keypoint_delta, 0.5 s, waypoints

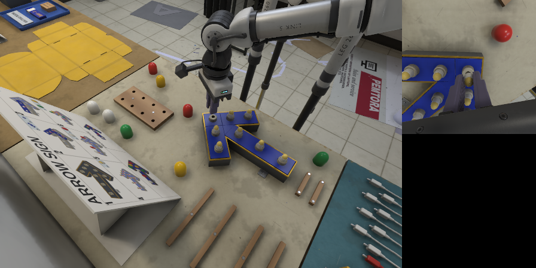R 47 454 441, 0 100 0, -36 0 93, 14. Base. Camera 548, 3 80 60, 100 -4 0

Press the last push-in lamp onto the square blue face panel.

R506509499498499506504500491
